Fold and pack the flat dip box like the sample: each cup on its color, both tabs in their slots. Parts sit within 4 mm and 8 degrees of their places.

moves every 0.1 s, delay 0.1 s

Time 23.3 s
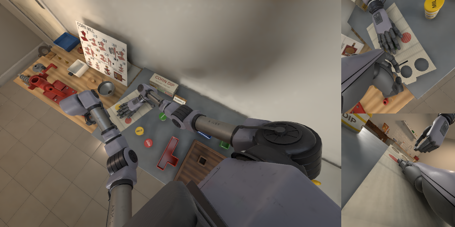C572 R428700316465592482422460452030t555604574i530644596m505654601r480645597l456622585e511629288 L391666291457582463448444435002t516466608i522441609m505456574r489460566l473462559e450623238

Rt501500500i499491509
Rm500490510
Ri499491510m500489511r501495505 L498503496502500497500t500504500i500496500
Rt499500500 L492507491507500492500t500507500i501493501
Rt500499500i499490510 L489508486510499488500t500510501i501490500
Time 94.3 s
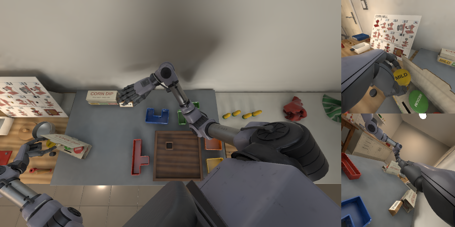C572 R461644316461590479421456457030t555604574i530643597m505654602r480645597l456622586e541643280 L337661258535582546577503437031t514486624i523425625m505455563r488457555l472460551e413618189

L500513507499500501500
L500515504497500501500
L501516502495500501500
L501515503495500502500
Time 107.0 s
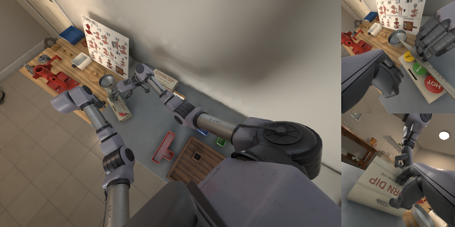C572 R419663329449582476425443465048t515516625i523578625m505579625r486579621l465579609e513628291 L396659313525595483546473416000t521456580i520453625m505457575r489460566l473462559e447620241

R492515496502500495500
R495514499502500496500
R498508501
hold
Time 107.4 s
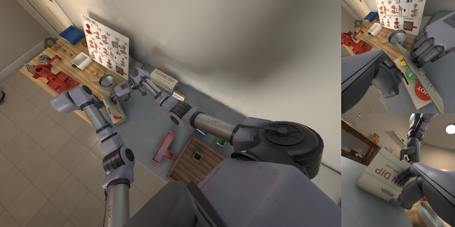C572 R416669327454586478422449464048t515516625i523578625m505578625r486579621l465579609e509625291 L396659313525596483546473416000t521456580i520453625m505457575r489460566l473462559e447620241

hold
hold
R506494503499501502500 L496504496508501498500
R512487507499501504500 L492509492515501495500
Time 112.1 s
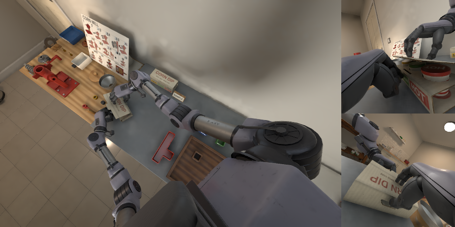C572 R415670327453586481420449468049t515515625i523580625m505579625r486579621l465579609e509627288 L399680314524569569541557429000t521456580i520453625m505457575r489460566l473462559e450645206

L484484495483501493500
L487483496482500493500
R500501500t500500499 L491483497483500494500
L493482498482500495500
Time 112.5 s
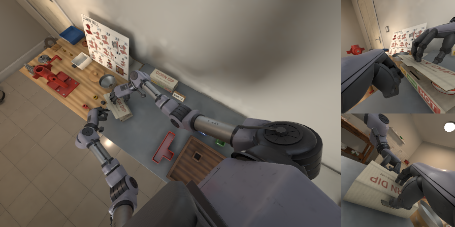C572 R415670327453586481420449468049t515515625i523578626m505579625r486579621l465579609e509627288 L394674312531580551545535418000t521456580i520453625m505457575r489460566l473462559e447643210

L495483499482500497500
L497482501481500498500
L500484503481500498500
Rt500501500i500498499 L500484504481501499500
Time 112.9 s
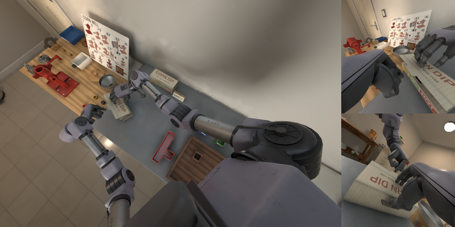C572 R415670327453586481420449468048t515515624i523578626m505579625r486579621l465579609e509627288 L392667311535589530546512412000t521456580i520453625m505457575r489460566l473462559e444638218

Rt500500501 L501486504482501500500
L503486505482502502500
Ri500499500 L507489507483503504500
Rt500501500 L509490509484503506500
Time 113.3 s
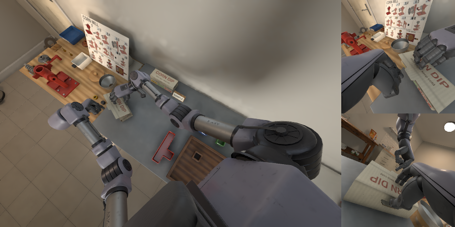C572 R415670327453586481420449468048t515515625i523577625m505579625r486579621l465579609e509627288 L393662312535594506545489411000t521456580i520453625m505457575r489460566l473462559e443629230

Ri500500501 L512492509484504508500
L512492509485504508500
L508495506490503506500
hold
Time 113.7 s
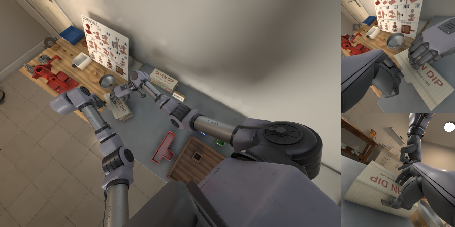C572 R415670327453586481420450468048t515515624i523577626m505579625r486579621l465579609e509627288 L397658315525596484542475413000t521456580i520453625m505457575r489460566l473462559e446621240

hold
L500500500
Ri500501500
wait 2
Ri500501499 L500499500
hold
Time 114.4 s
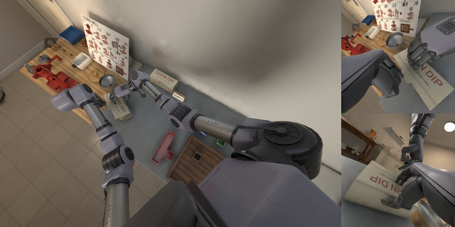C572 R415670327453586481420449468048t515515624i523578626m505579625r486579621l465579609e509627288 L397658315524596483542474413000t521456580i520453625m505457575r489460566l473462559e447619242

hold
hold
Ri500501501 L504505503
R499501499 L506512504
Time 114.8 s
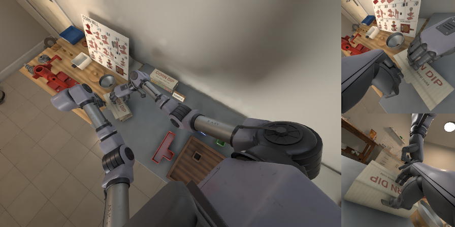C572 R415670327453586481420449468048t515515624i523578625m505579625r486579621l465579609e509627288 L397658315524596483542474413000t521456580i520453625m505457575r489460566l473462559e447619242

R499501499 L503521501
L497527497
L494530495499500500500
Ri500499500 L496529496
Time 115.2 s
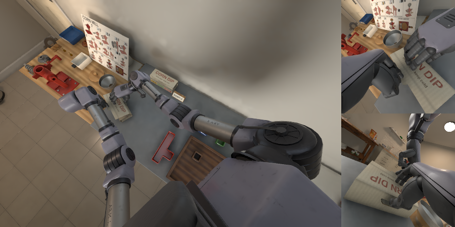C572 R415670326453586481420450468049t515515624i523579626m505579625r486579621l465579609e509627288 L398665315524596483542474413000t521456580i520453625m505457575r489460566l473462559e448620241

R499500500501500496500 L498521498
R498501499503500493500 L500514499
R497500498503500492500 L500512499
R499501499503500493500 L500515497i500496502
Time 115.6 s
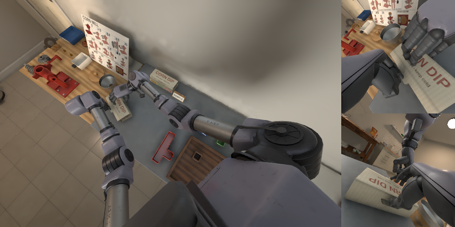C572 R414670326457589482418454467048t515515624i523578626m505579625r486579621l465579609e507626287 L397673315524596482542474413000t521456580i520456623m505457575r489460566l473462559e446620241

R499501499502500495500 L501515497
R499501499502500497500 L502513499
L503510501i500495502
L504507502
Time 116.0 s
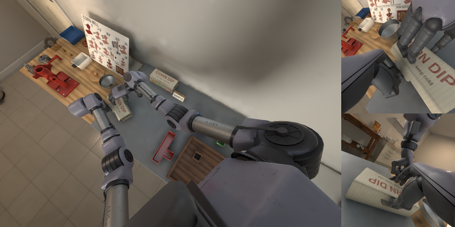C572 R414671326464592485414462465049t515514624i523578626m505579625r486579621l465579609e505625286 L396678314524596482542473413000t521456580i520455624m505457575r489460566l473462559e446621240

L504504502i500495502
Rt501503500 L504501502i500495502
R501500500499500502500 L504499502
R502499501497500505500t501504500 L504496503
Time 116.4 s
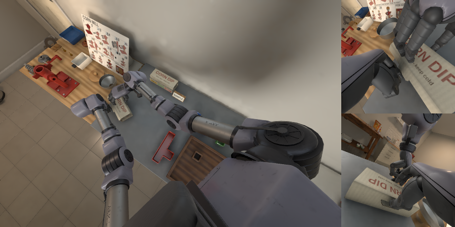C572 R414671326465593486414462465050t515513624i523578626m505579625r486579621l465579609e505625286 L397680314523596482542473413000t521456580i520453624m505457575r489460566l473462559e446621240

R503499501496501509500 L504494503
R503499501495501511500t501505500 L503492503
R503499500495500513500t501506500 L504492503
R502499500495499513500t501508500 L505491503
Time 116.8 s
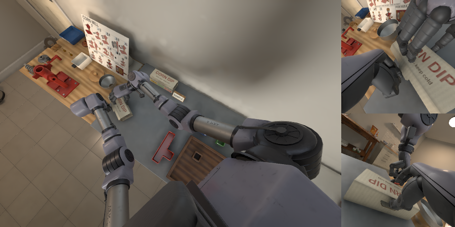C572 R415670327456588482418452468052t514512625i523578626m505579625r486579621l465579609e508627287 L397678315523596482542473413000t521456580i521451625m505457575r489460566l473462559e446621240

R501499499496500509500
R499500499t502510499
R498500498499500502500t502510499 Li500499500
Rt502511499
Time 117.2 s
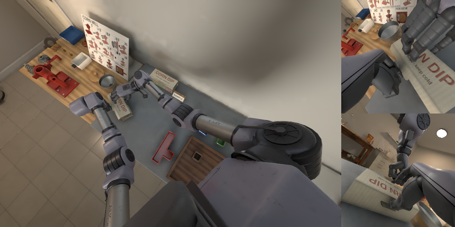C572 R416669327446582478424442470052t514512625i523578626m505579625r486579621l465579609e512628289 L398676315523596482542473413000t521456580i521451625m505457575r489460566l473462559e447621241

R498500498 L503498503501500499500i500499500
R498500498498500503500t502511499 L504496503503499496500i500501500
R498499499498500505500t502512499 L505493503506497494500
L507494504509497493500i500502500
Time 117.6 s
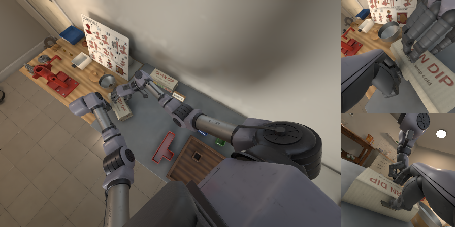C572 R416669327445581478425441470051t514513624i523578626m505579625r486579621l465579609e512628290 L398676315525595484542474413000t521456580i520452625m505457575r489460566l473462559e447621240

Rt502511499 L508497504510497493500i500499500
L508500504510497494500
L507501503509498496500
Rt502508500 L506501503508499497500
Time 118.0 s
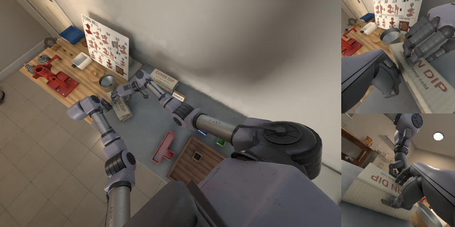C572 R416669327443579477427438471047t515517624i523579626m505579625r486579621l465579609e513628290 L401675317534594497544481412000t521456580i520455624m505457575r489460566l473462559e448625237

L505500502507499498500i500497501
Rt501506500 Li500496501
L502499501503500499500
Rt501504499i500498499 L501499501503500500500i500496501
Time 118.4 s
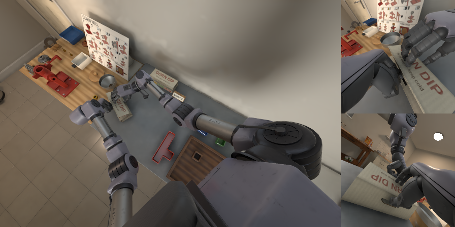C572 R416669327443579477427438471046t516519625i523579626m505579625r486579621l465579609e513628290 L402675318536593505545487412000t521456580i520454624m505457575r489460566l473462559e449629234

L501499501503499500500i500495502
Rt501503499
L501499501502500499500
Rt500503500i500500501 L501499501503500499500
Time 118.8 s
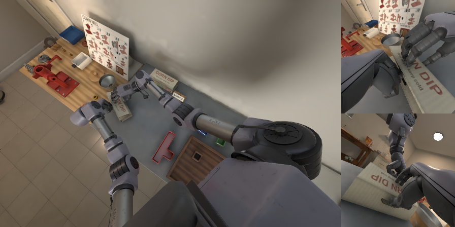C572 R416669327443579477427438471046t516517624i523577625m505579625r486579621l465579609e513628290 L402675318537593509546490412000t521456580i520453625m505457575r489460566l473462559e450630233

L501500500
Rt500503500 L501500500502500500500
Ri500501500 L501499501503500500500i500499500
hold
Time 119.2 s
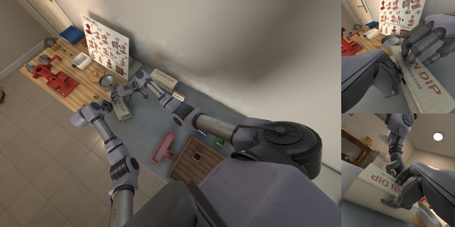C572 R416669327443579477427438471047t515516624i523577626m505579625r486579621l465579609e513628290 L403675318537592511546492411000t521456580i521451625m505457575r489460566l473462559e450631231

L501500500502500500500i500499500
Ri500501500 L501500500502500500500
Rt500503499 L501500500503500500500
hold
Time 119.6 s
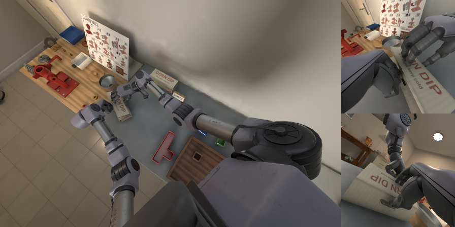C572 R415669327443579477427438471047t516516624i523578625m505579625r486579621l465579609e513628290 L403675318537592515546495411000t521456580i520453624m505457575r489460566l473462559e450632230

L501500500502500499500i500496501
Rt499502500
L501499500501500500500
hold
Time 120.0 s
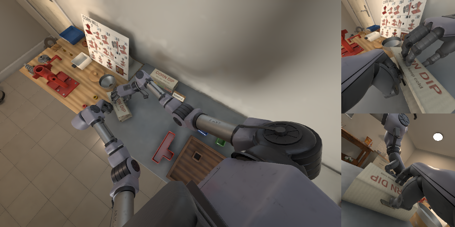C572 R415669327443579477427438471047t515516624i523578625m505579625r486579621l465579609e513628290 L403675318538591517546497411000t521456580i520453624m505457575r489460566l473462559e450633229

Rt500502500 Li500496502
hold
R499501498501502497500t500501500 L499500500503502500500i500497501
R499501497502503494500 L498500500506503500500i500496502
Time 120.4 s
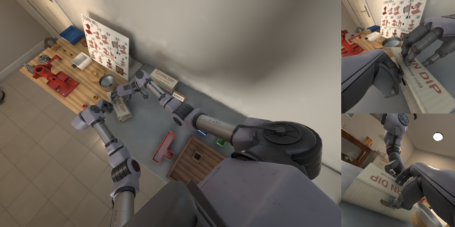C572 R415669327443579477427438471048t515516624i523578625m505579625r486579621l465579609e513628290 L403675318538591517546498411000t521456580i520452625m505457575r489460566l473462559e450633229

R498501496502503493500 L497500498508502500500i500496501
R497502497503501492500 L497499497509501500500i500499500
R498502499503500492500 L498499498509500501500
R498502499503500492500 L498499498509499501500
